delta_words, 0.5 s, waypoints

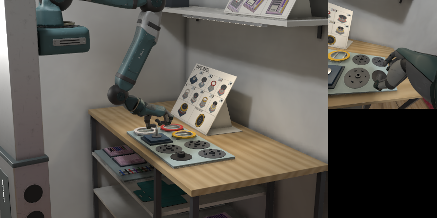R -12 542 1867, 21 88 44, 98 -21 -5, 17, tips 17 24 107, 17 70 108, 6 43 74. Camera 675, 0 24 97, 100 0 0

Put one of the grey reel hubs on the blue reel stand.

R right 31 down 49 away 87 tipaway 9 cw 2 tipleft 11 close 3t500500499i501496499m500500500
